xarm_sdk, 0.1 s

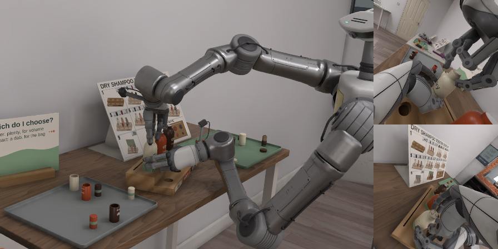R 678 67 1000, 0 0 -100, 4 -100 0, 38, tips 14 23 134, 26 77 136, 6 76 135, -11 45 66. L 673 70 926, 91 -17 -37, -18 -98 1, 36, tips 14 -24 134, 27 -76 135, 8 -77 135, -11 -46 60. Base. Camera 213 1503 1497, 23 -93 -28, -96 -26 7
right.set_servo_cartesian([677.6, 67.3, 1000.3, 179.9, 0.1, 2.4])
right.set_gripper_position(310)
right.move_thumb(14.0, 22.6, 133.8)
right.move_index(26.3, 77.4, 135.7)
right.move_middle(6.2, 75.8, 135.2)
right.move_ring(-10.7, 44.8, 65.9)
left.set_servo_cartesian([673.5, 69.9, 926.0, 179.1, -68.0, -9.7])
left.set_gripper_position(299)
left.move_thumb(14.2, -23.9, 133.8)
left.move_index(26.6, -76.3, 135.4)
left.move_middle(7.8, -76.8, 135.0)
left.move_ring(-11.2, -46.4, 60.2)
base.move(0.0, 0.0, 0.0)

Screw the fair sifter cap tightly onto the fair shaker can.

right.set_servo_cartesian([677.6, 66.4, 1000.3, 179.9, 0.1, 20.4])
right.set_gripper_position(299)
right.move_thumb(13.8, 23.7, 133.8)
right.move_index(26.1, 77.2, 135.8)
right.move_middle(7.2, 76.8, 135.2)
right.move_ring(-10.7, 43.6, 70.2)
left.set_servo_cartesian([674.2, 70.0, 926.0, 179.6, -68.1, -10.1])
left.set_gripper_position(174)
left.move_thumb(13.2, -58.0, 122.7)
left.move_index(23.5, -59.4, 130.4)
left.move_middle(6.8, -61.8, 130.0)
left.move_ring(-11.2, -46.3, 60.1)
base.move(0.1, 0.0, 0.0)
